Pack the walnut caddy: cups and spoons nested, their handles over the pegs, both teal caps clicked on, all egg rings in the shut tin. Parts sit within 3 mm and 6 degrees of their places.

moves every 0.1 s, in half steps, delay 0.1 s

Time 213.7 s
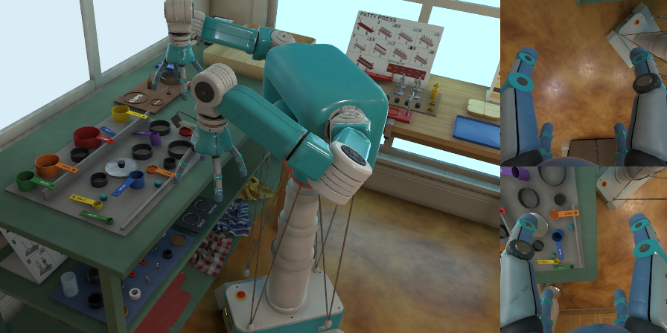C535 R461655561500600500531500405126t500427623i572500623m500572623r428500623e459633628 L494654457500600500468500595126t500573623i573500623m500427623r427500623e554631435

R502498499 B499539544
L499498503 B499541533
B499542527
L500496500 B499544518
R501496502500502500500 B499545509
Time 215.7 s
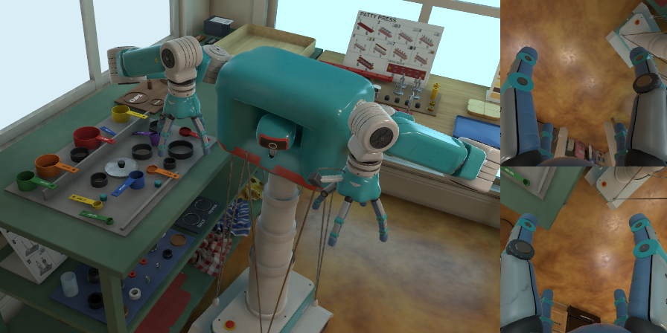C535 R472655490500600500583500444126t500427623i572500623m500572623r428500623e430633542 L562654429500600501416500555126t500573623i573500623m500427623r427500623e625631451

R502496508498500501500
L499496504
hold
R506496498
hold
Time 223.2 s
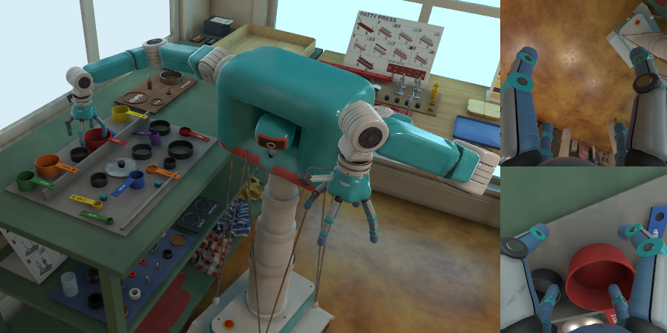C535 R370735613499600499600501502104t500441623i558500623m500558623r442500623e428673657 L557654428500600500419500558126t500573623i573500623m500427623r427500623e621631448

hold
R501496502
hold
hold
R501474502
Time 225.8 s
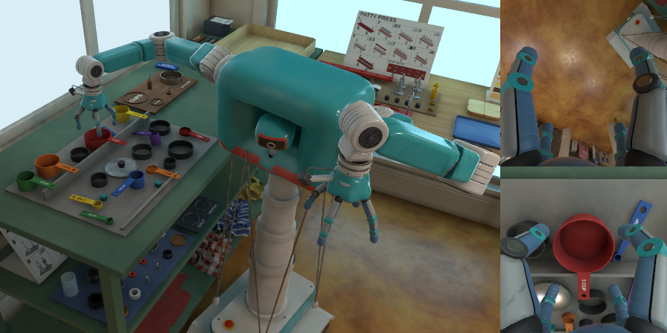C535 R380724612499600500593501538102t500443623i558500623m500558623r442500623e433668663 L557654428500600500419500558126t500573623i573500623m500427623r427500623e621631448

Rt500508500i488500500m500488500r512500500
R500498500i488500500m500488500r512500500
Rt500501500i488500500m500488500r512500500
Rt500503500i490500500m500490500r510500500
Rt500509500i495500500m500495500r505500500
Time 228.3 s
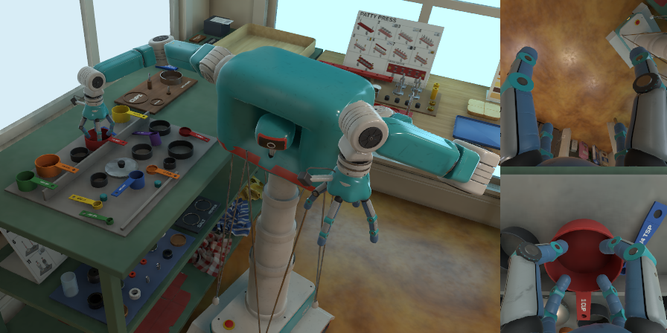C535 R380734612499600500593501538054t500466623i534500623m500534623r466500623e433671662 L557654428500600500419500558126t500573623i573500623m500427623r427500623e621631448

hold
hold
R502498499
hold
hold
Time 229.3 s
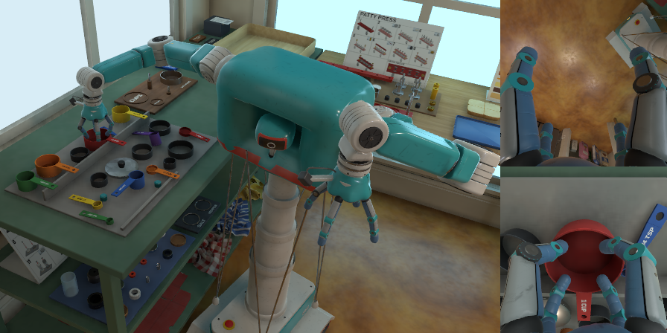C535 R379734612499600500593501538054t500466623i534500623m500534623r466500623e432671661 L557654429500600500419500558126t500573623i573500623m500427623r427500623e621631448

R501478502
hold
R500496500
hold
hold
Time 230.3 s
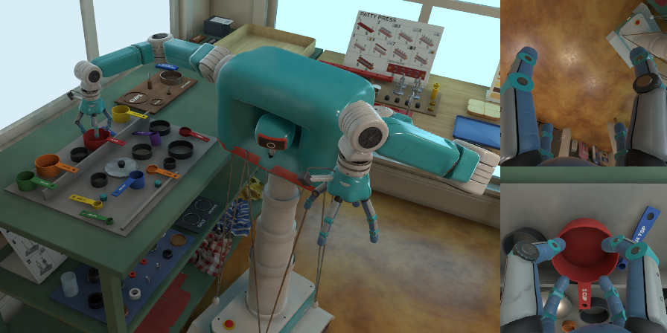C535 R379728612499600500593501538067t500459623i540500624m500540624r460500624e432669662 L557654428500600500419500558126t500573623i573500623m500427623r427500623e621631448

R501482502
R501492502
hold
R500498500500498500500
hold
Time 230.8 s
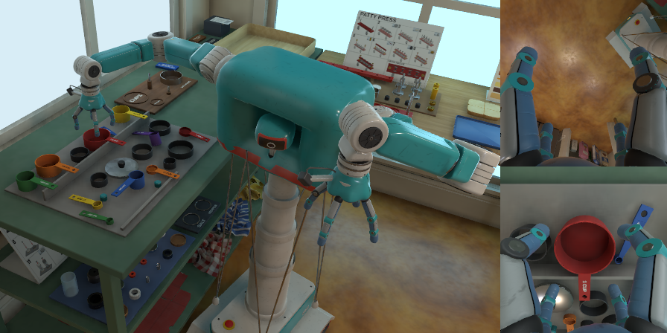C535 R379724612499600500593501538104t500441623i558500623m500558623r442500623e432667662 L557654429500600500419500558126t500573623i573500623m500427623r427500623e621631448

hold
R504512501500502500500
R507526502
R505534503
R503536501
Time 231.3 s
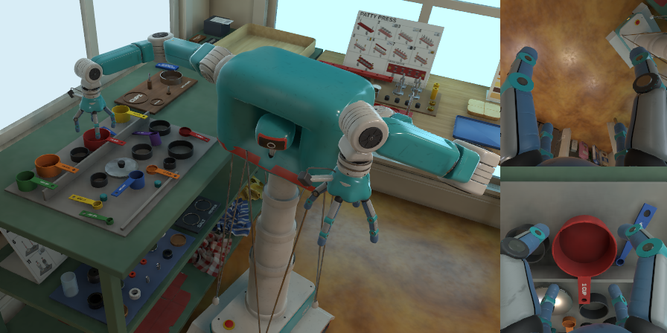C535 R379727612499600500593501538104t500441623i558500623m500558623r442500623e432669662 L557654428500600500419500558126t500573623i573500623m500427623r427500623e621631448

R501534502
R501526502
R500514500
hold
hold
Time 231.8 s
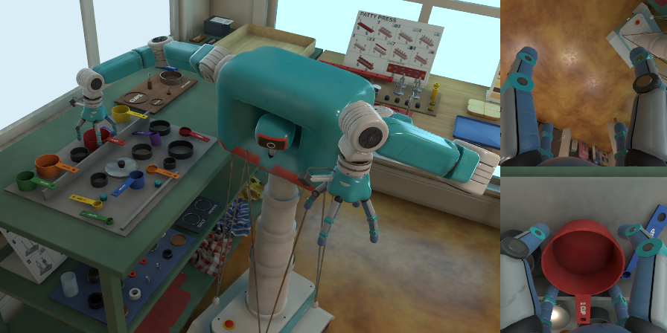C535 R380735612499600500592501538104t500441623i558500623m500558623r442500623e432672661 L557654429500600500419500558126t500573623i573500623m500427623r427500623e621631448

R503496501
hold
Rt500505500i497500500m500497500r503500500
Rt500506500i496500500m500496500r504500500
Ri496500500m500496500r504500500
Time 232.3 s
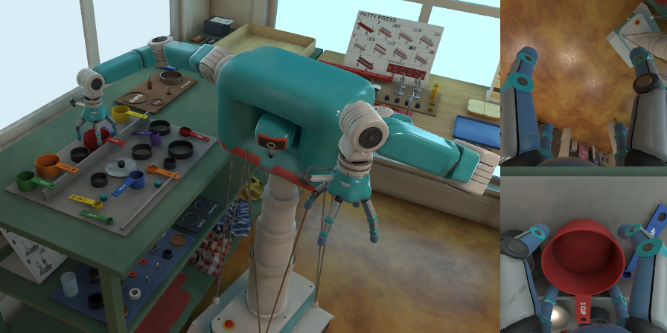C535 R380735612499600500592501538103t500442623i558500623m500558623r442500623e432672661 L557654429500600500419500558126t500573623i573500623m500427623r427500623e621631448

Ri496500500m500496500r504500500
Ri496500500m500496500r504500500
Rt500501500i496500500m500496500r504500500
Rt500502500i495500500m500495500r505500500
Rt500503500i501500500m500501500r499500500
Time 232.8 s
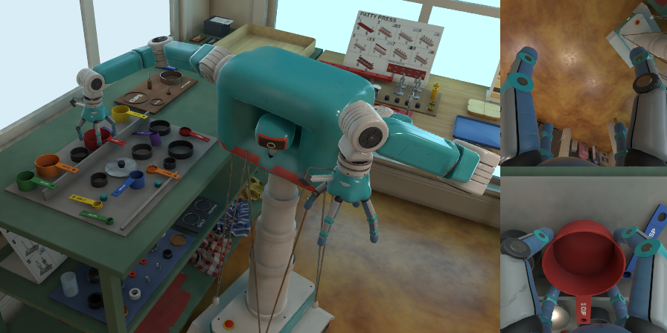C535 R380735612499600500593501538093t500447623i553500623m500553623r447500623e432672661 L557654428500600500419500558126t500573623i573500623m500427623r427500623e621631448

Rt500501500i498500500m500498500r502500500
Rt500504500i492500500m500492500r508500500
Rt500507500i485500500m500485500r515500500
Rt500509500i484500499m500484499r516500499
R500494500t500509500
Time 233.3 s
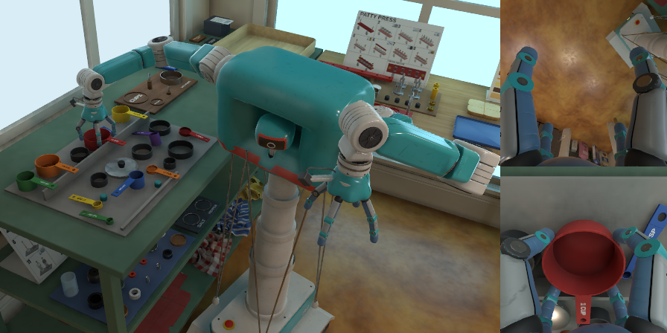C535 R380735612499600500593501538090t500448623i552500623m500551623r449500623e432672661 L557654428500600500419500558126t500573623i573500623m500427623r427500623e621631448

R500478500m500486499
R501456502
R501428502
R501412504500504500500
R506438519499522498500
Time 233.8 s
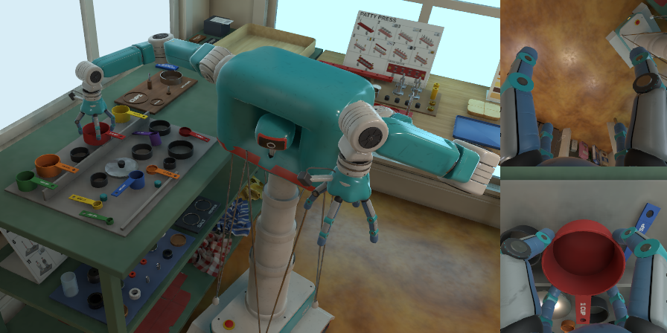C535 R379726612499600500593501538089t500448623i551500623m500551623r449500623e432668662 L557654429500600500419500558126t500573623i573500623m500427623r427500623e621631448

R507474535499540498500
R507492540500554500500
R505496536500560500500
R507498535500560500500
R508498537500560500500e522504516
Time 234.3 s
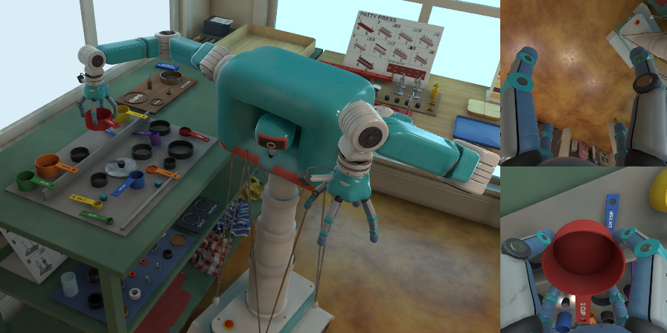C535 R381718620499600499600501500089t500448623i551500623m500551623r449500623e437668666 L557654429500600500419500558126t500573623i573500623m500427623r427500623e621631448

R508498537499560498500
R507496540499560498500
R507498540502560499500
R507498542502562499500
R509498541500562500500
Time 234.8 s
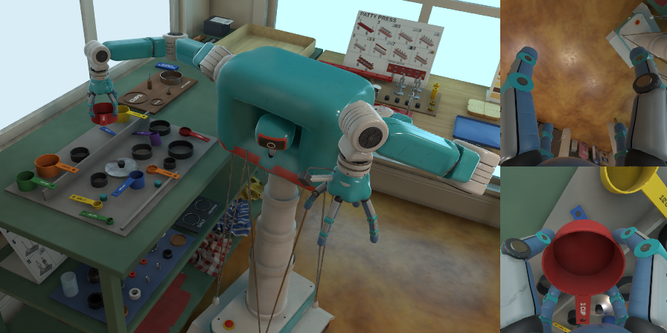C535 R383718630499600500584500445089t500448623i551500623m500551623r449500623e443670671 L557654429500600500419500558126t500573623i573500623m500427623r427500623e621631448

R509496541500560500500
R507498540499560498500
R507498540499560498500
R507498540500560500500
R509498541500560500500
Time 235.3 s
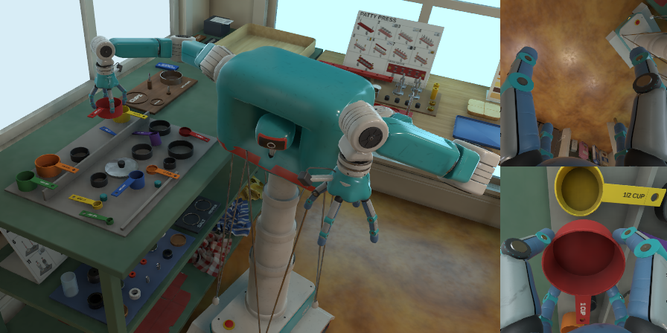C535 R385718641500600499540499408089t500448623i551500623m500551623r449500623e449673674 L557654429500600500419500558126t500573623i573500623m500427623r427500623e621631448

R509498541500562500500
R507498540500560500500
R507498540500560500500
R507496542500562500500
R509496541499562498500
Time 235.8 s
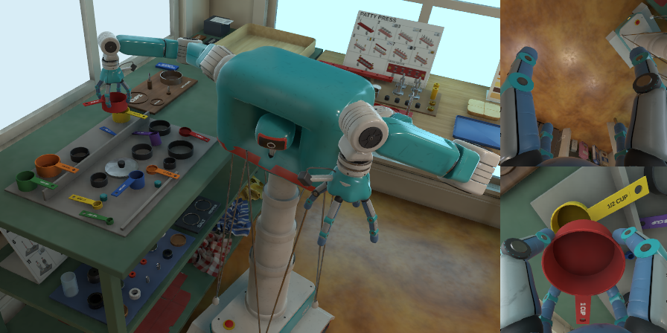C535 R387718652499600499483499401089t500448623i551500623m500551623r449500623e455676676 L557654429500600500419500558126t500573623i573500623m500427623r427500623e621631448

R508498539499560498500
R507498540500560500500
R507498542500560500500i485499499r514499499
R509498541500560500500
R508498539500560500500i485499499r514499499
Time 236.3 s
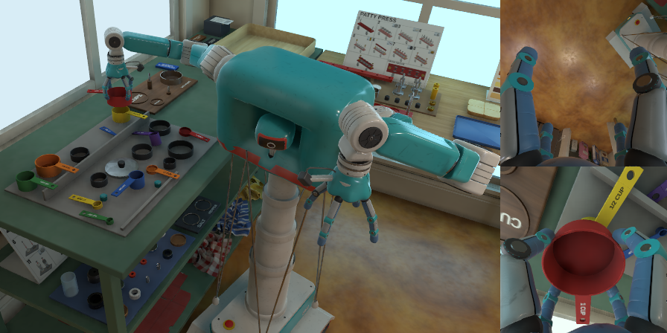C535 R389718664500600499431499427089t500448623i551500623m500551623r449500623e459678677 L557654429500600500419500558126t500573623i573500623m500427623r427500623e621631448

R507498540500562500500i485499499r514499499
R507496540500562500500i485499499r514499499
R509498541499560498500i485499499m501486499r514499499
R507498542499560498500i485499499m501486499r514499499
R507498540500562500500i485499499m501486499r514499499
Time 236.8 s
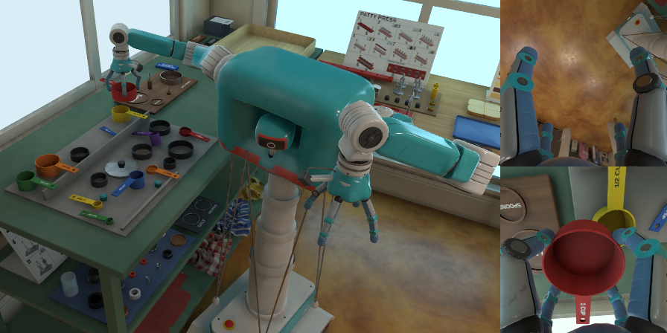C535 R391718675500600499403499477089t500448623i551500623m500551623r449500623e462680677 L557654429500600500419500558126t500573623i573500623m500427623r427500623e621631448

R507496540500562500500i485498499m501486499r514498499
R508498539500560500500i485498499m501486499r514498499
R508498539500560500500i485498499m501486499r514498499
R507498542500562500500i485498499m501486499r514498499
R507496542500560500500i485498499m501486499r514498499
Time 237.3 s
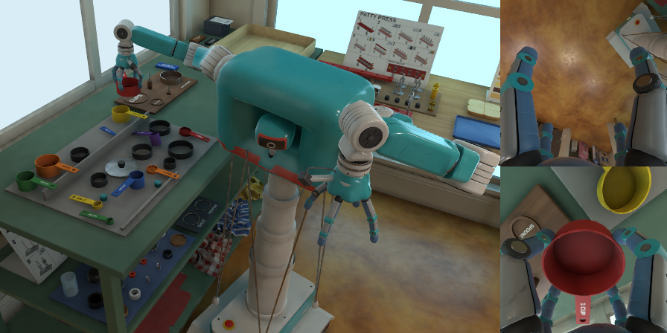C535 R393718686499600499406500535089t500448623i551500623m500551623r449500623e463682677 L557654429500600500419500558126t500573623i573500623m500427623r427500623e621631448

R507498542500560500500i485498499m501486499r514498499
R507498540500560500500i485498499m501486499r514498499
R507498540500560500500i485498499m501486499r514498499
R508496537500556500500i485498499m501486499r514498499
R505498530500544500500i485498499m501486499r514498499
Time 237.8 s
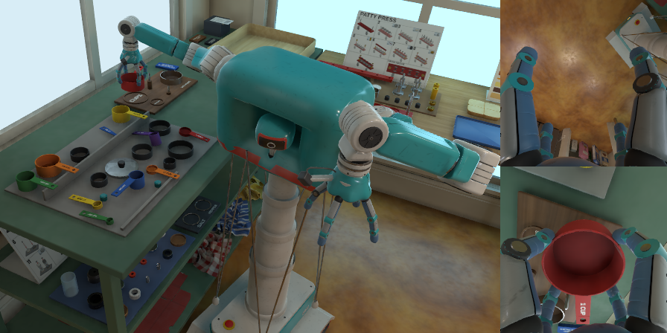C535 R395718697499600499441500581089t500448623i551500623m500551623r449500623e462682677 L557654429500600500419500558126t500573623i573500623m500427623r427500623e621631448

R504498520500530500500i485498499m501486499r514498499
R501498510500516500500i485498499m501486499r514498499
Ri485498499m501486499r514498499
Ri485498499m501486499r514498499
Ri485498499m501486499r514498499
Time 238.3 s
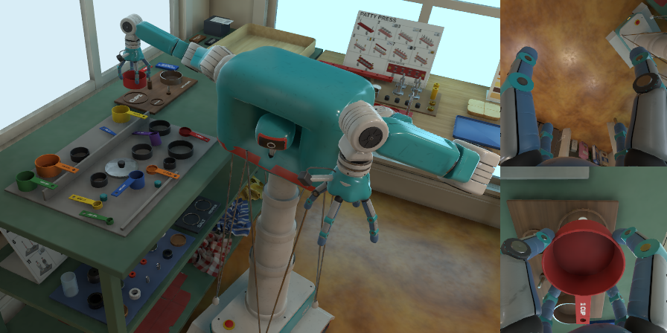C535 R395718702499600499463500593089t500448623i551500623m500551623r449500623e461682676 L557654429500600500419500558126t500573623i573500623m500427623r427500623e621631448

R502500499i485498499m501486499r514498499
R503510497i485498499m501486499r514498499
R502520493501500497500i485498499m501486499r514498499
R500522494i485498499m501486499r514498499
R499520498502498499500i485498499m501486499r514498499
R500518500i485498499m501486499r514498499
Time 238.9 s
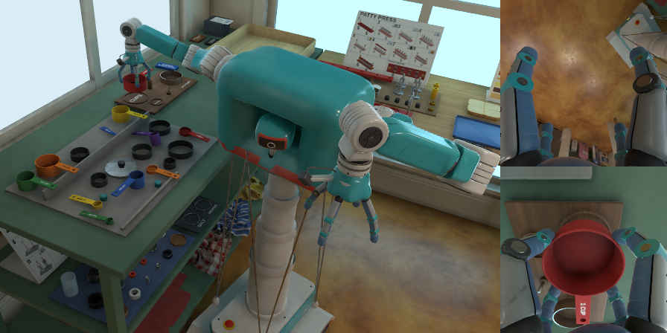C535 R396722701500600500463500593089t500448623i551500623m500551623r449500623e462684676 L557654429500600500419500558126t500573623i573500623m500427623r427500623e621631448

R500514500i485498499m501486499r514498499
R500508500i485498499m501487499r514498499
Ri485498499m501487499r514498499
Rt500509500i485498500m501487500r514498500
Ri485498500m501486500r514498500
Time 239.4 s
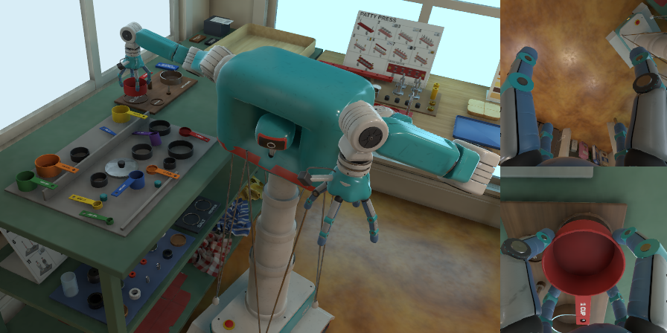C535 R396725700500600501462499592089t500448623i551500623m500551623r449500623e462686675 L557654429500600500419500558126t500573623i573500623m500427623r427500623e621631448

Ri485498500m501486500r514498500
R500508500i485498499m501486499r514498499
R500518500i485498499m501486499r514498499
R500524500i485498499m501486499r514498499
R500522500i485497499m501486499r514497499
R500522500i485497499m501486499r514497499
R502520499i485497499m501486499r514497499
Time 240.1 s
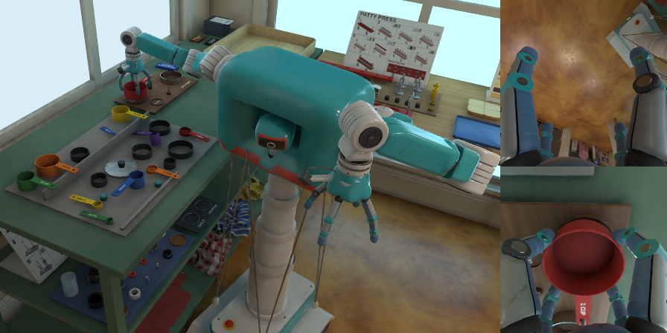C535 R396730701500600501462499592089t500448623i551500623m500551623r449500623e462688674 L557654429500600500419500558126t500573623i573500623m500427623r427500623e621631448

Ri485497499m501486499r514497499
R500502500i485497499m501486499r514497499
Ri485498499m501486499r514498499
Ri485498499m501486499r514498499
Ri485497499m501486499r514497499
